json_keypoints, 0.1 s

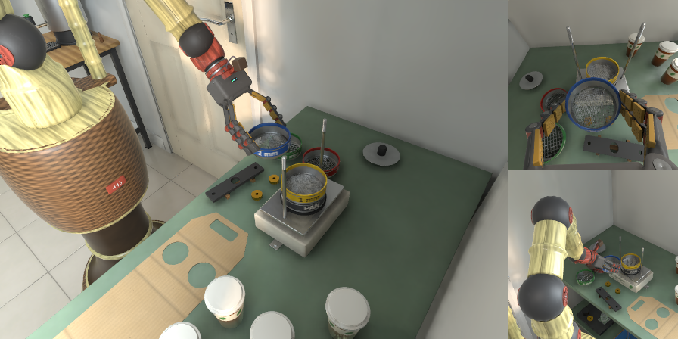R 562 246 179, 71 -5 -70, -7 -100 0, 102. Base. Camera 943 -266 675, -47 56 -69, 81 59 -7
{"arm": {"points": [477.1, 251.9, 262.9, 566.7, 306.8, 178.6, 557.8, 184.9, 178.5]}, "base": [0.0, 0.0, 0.000]}

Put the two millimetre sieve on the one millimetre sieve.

{"arm": {"points": [486.4, 228.3, 264.3, 578.6, 272.4, 180.6, 564.8, 162.6, 180.7]}, "base": [0.0, 0.1, 0.000]}
